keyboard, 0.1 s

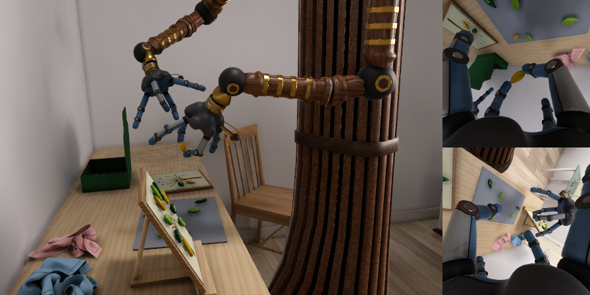R -195 190 1400, 39 76 -51, -23 -46 -86, 73, tips 0 -53 179, 146 0 158, 0 40 179, -146 0 158. L -129 276 1196, -56 73 38, 32 62 -72, 43, tips 0 31 178, 116 0 177, -1 -31 179, -116 0 176. Base. Camera 545, -1 23 97, 100 3 0

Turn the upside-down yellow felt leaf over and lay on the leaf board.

R> d3 f8 w8 i3 j2 x23 thumb 0 4 0 middle 0 -4 0 L> d5 f11 k2 q2 l4 x15
